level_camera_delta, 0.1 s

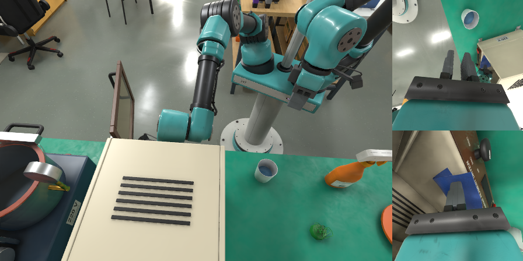R -99 630 251, -19 88 -44, 36 48 80, 0. L 282 431 393, -9 98 -16, -48 -18 -86, 19. Camera 1587, 0 83 56, 100 0 0

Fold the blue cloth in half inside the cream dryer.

R500506502501500500501 L500500500
